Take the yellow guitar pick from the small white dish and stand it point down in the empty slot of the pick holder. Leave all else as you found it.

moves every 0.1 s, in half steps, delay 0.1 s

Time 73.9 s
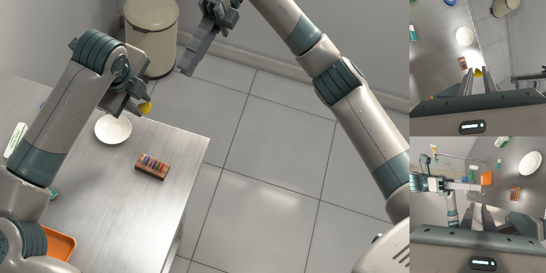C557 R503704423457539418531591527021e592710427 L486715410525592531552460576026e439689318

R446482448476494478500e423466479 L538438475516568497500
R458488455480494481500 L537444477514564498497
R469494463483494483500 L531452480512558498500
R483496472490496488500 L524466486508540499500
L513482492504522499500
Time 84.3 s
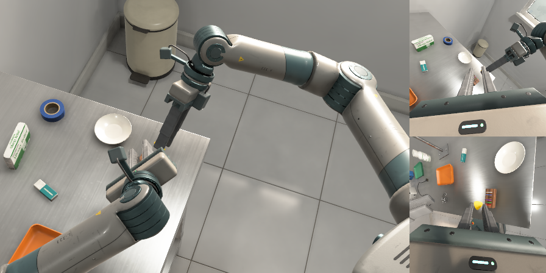C557 R494746404458577452540564566026e604717428 L486729390490557582577452542022e427717289

R447460499466518538500 L511556539520486511500
R457470499471516533500 L504542536518488509500
R469478497478512526500 L499528529516490507500
R479484498485510519500 L498518521511492506500
R487490498490506510500 L498508513
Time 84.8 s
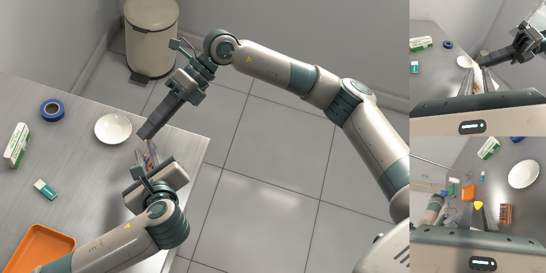C557 R484740405437554444529583547026e607728426 L487739397480546587576452543022e433731294

hold
R500498498
hold
hold
hold
L502498498
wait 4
R499496494 L500498498
hold
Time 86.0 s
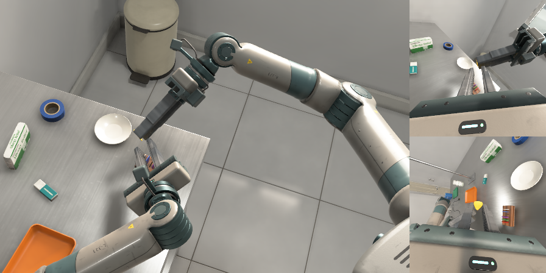C557 R484739405435551444528585544026e607730425 L487739398479544587576452543022e433731295

hold
L500498498
hold
hold
L497504509
L495508519
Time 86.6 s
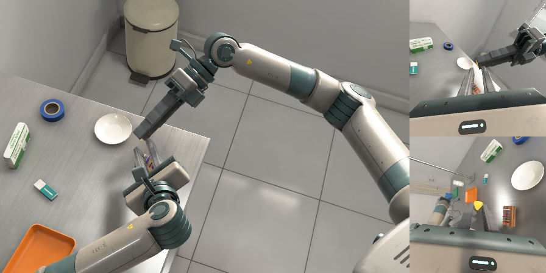C557 R483739404435551444528585545026e607729425 L487739398479544587576452543022e433731295

L496512523
L496510521
L498506513
L499502506
hold
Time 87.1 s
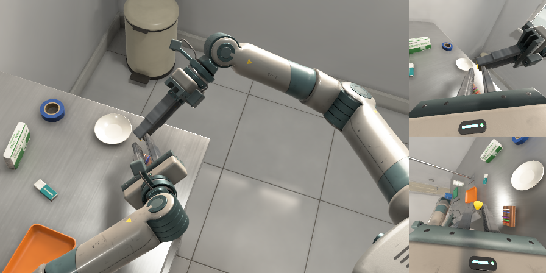C557 R483739404435551444528585545026e607730425 L485742403479545587576452543022e434732296

L502498500
L502498500500502500478
hold
hold
hold
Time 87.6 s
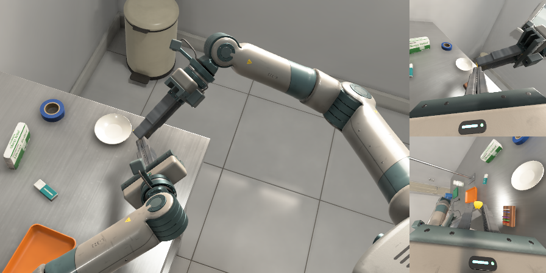C557 R484739404435551444528585544026e607730425 L486742403479545587576452543000e434732295

hold
hold
R502498498500500500510
R500498498500500500507
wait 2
R502498498
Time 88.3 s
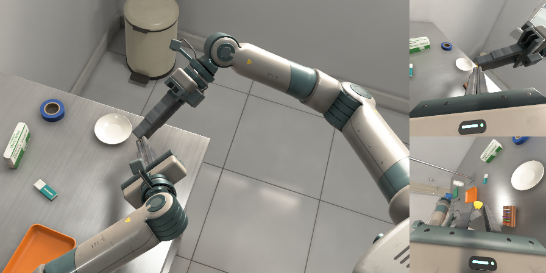C557 R483739404435551444528585544033e607729425 L486742403479545587576452543000e434732295

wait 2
R495498497500492498500 L497496494505506505500
R487496494499482494500 L492496489510514510500
R476494490498470488500 L483496483515524518500
R469492485497462482500 L476496480518532523500
R467490485497458480500 L474494478521536527500
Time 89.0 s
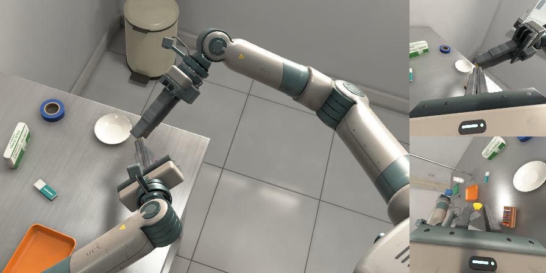C557 R482739404442552438527585546033e600727425 L484741402483540590582454535000e431732289

R469488487497458480500 L476494478521538527500
R478488490497466484500 L480496481518530521500
R486490492500476488500 L488496488513522516500
R495494497501488492500 L497496492508512509500
hold
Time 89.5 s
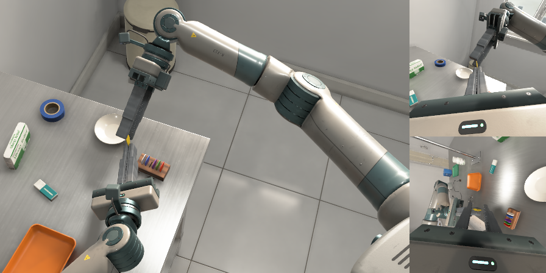C557 R475737402470556423524583551033e571713417 L479741398501525597594467508000e425729267

hold
R504498499
hold
hold
hold
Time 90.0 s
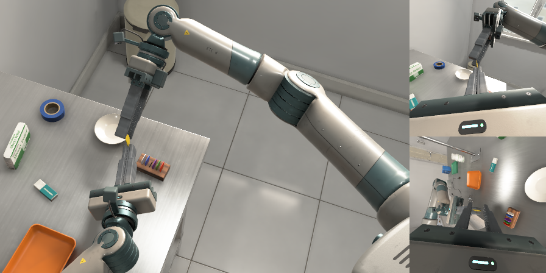C557 R475737402471557423525582551033e570712417 L479741397502524597595468506000e425729266

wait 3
R506498501 L504498501
hold
L504498501
L504498501
hold
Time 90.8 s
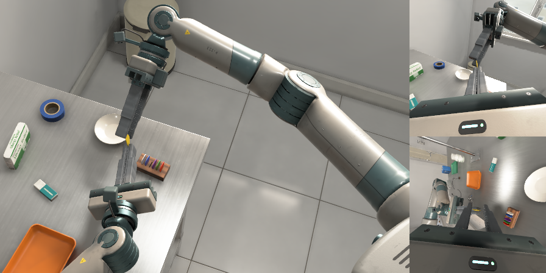C557 R475737402471557423525582551033e571712417 L479741398502524597595468506000e425729266

hold
R504496497
R504496497500500500497
hold
R504498497500500500497
R504498497
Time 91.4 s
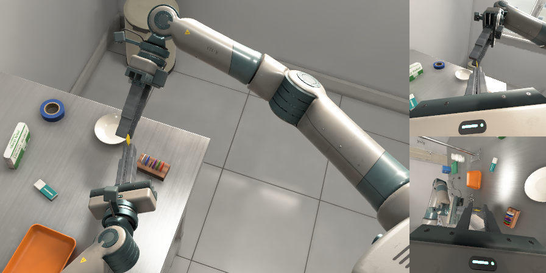C557 R475737402471557423525582551027e571712417 L479741398502524597595468506000e425730267

R504498497500500500497
hold
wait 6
L504498499500500500530
hold
hold
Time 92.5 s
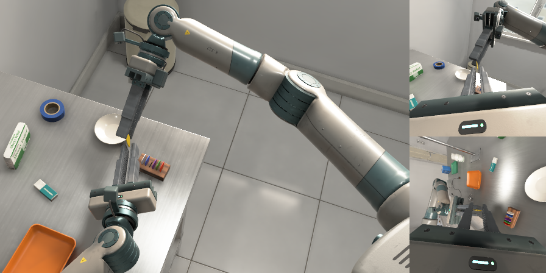C557 R475737402471557423525582551026e571712417 L479741398502524597595468506030e425730267

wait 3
R501492508510502500500 L501492484
R501488516522506500500 L502488467
R506484525537510502500 L502480453
R515488528549512502500 L506476450
R527498526557514502500 L508474462
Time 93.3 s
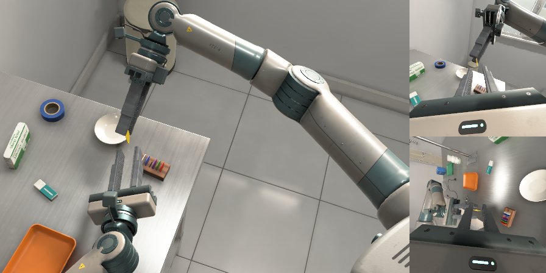C557 R475735405468567433527574562026e576708420 L479739392502524597594468506030e424728261

R534510520563516503500 L508476474498502500500
R541528513566516505500 L506482487
R543542505566514507500 L503488495
R542560499566512509500 L504492499
R539572493565512509500
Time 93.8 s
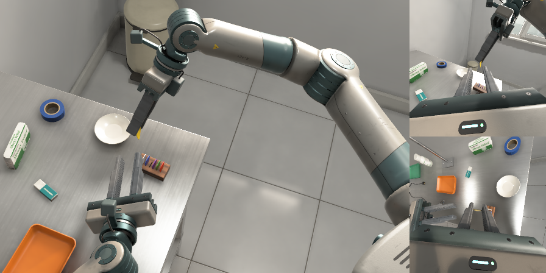C557 R482741408461589476534538586026e592703427 L480735388502525597595468506030e423724259

R531576493559512510500
R523574492552510509500
R513560496540508507500
R508544497529504505500
R504522497
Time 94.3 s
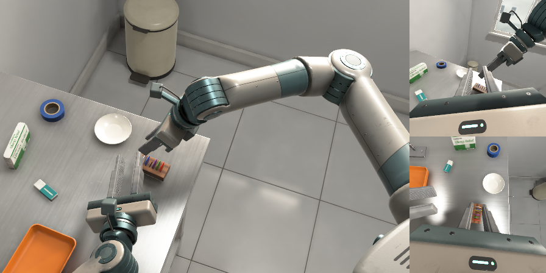C557 R488756407455588516540504592026e596707428 L480735388502525597595468506030e423724259

R504508497506502501500
hold
hold
R502498500
hold
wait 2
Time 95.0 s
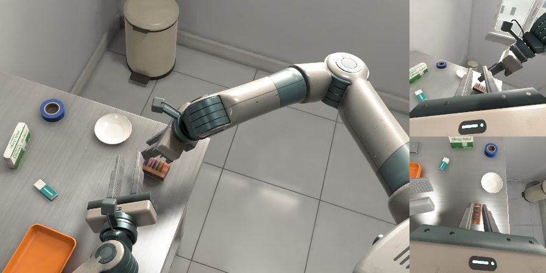C557 R488758407454587520541500591026e596708428 L480735388502525597595468506030e423724259

hold
R504510497500498500500
R503520495
R505532495500496500500
R503532495
R504528497
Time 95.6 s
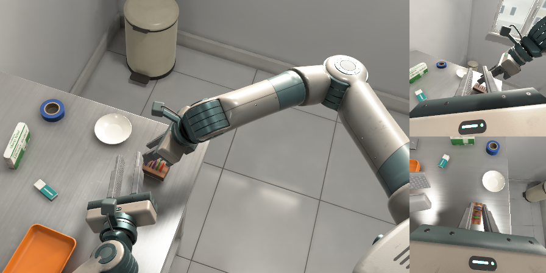C557 R488763407454587520539500592026e596711428 L480735388502525597595468506030e423724259

R502518500500498500500
R504510499
hold
hold
hold
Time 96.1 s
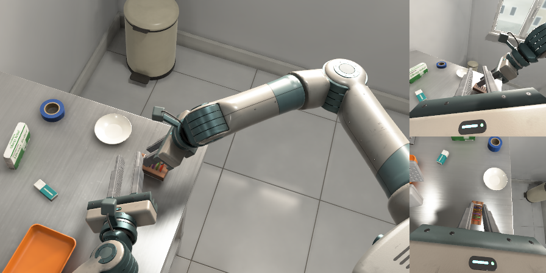C557 R488766407454587519539500592026e597713427 L480735388502525597595468506030e423724259

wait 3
R502500498
R502502498
R502506498500498500500
R502506498
R502506500
R502504500
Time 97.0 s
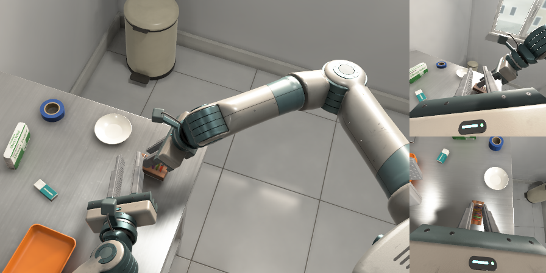C557 R488767406454587519538500593026e597713427 L480735388502525597595468506030e423724259

R502506500
R502506500
R502506500
R502506500
hold
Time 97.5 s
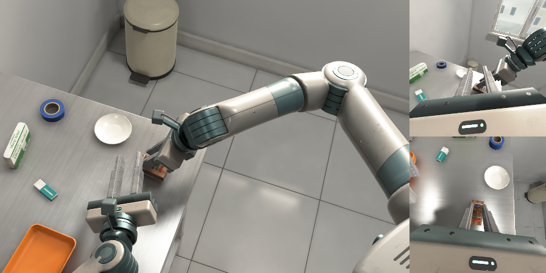C557 R488769406454587519538500593026e597714427 L480735388502525597595468506030e423724259

R504504499
hold
hold
R502498498
hold
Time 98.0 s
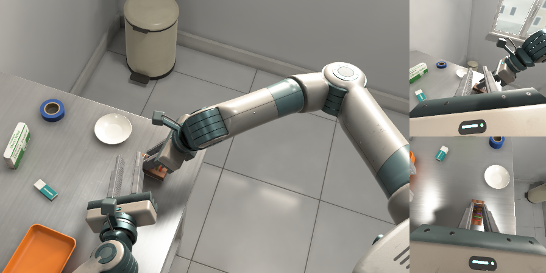C557 R488769406454587519538500593026e597715427 L480735388502525597595468506030e423724259

hold
hold
hold
R502498500500500500514
hold
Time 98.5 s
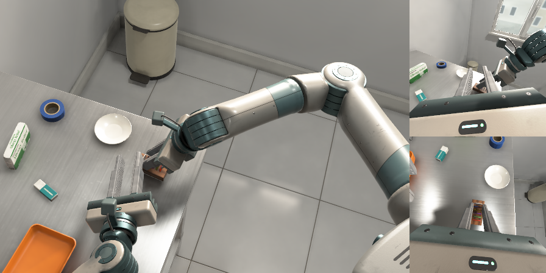C557 R488769406454587519538500593035e597715427 L480735388502525597595468506030e423724259

hold
hold
R502494500
R502482500
R502466500
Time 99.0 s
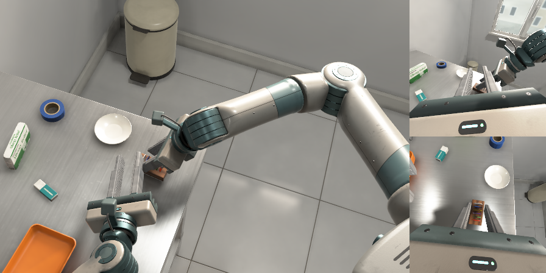C557 R488769406454587519538500593040e597714427 L480735388502525597595468506030e423724259

R502440498
R502418498
R504402497
R504402499
R504418499
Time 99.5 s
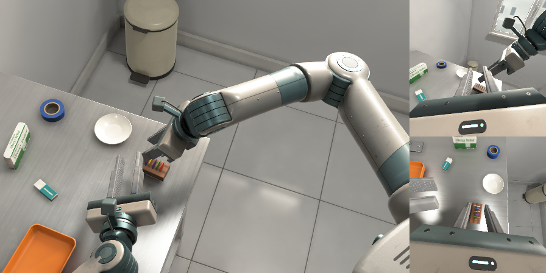C557 R488754406454587519538500593040e596708428 L480735388502525597595468506030e423724259

R502438500e496460503
R502464500
hold
hold
hold
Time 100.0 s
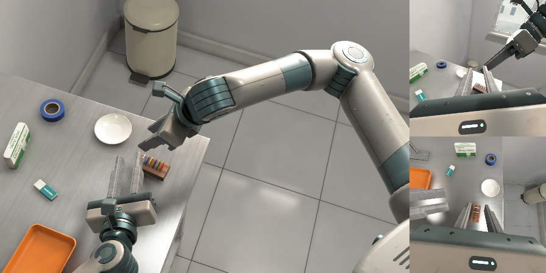C557 R488744406454587519538500593040e595699429 L480735388502525597595468506030e423724259

hold
hold
hold
hold
hold
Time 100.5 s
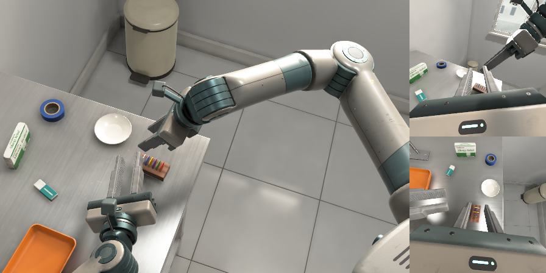C557 R488744406454587519538500593040e595700428 L480735388502525597595468506030e423724259

hold
hold
hold
hold
hold
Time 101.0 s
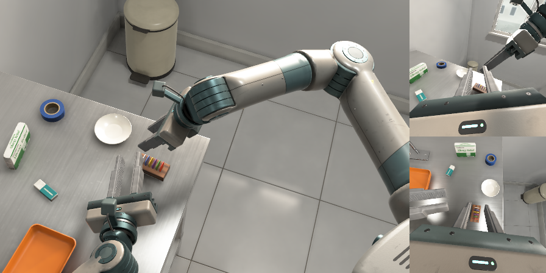C557 R488744406454587519538500593040e595700428 L480735388502525597595468506030e423724259

done
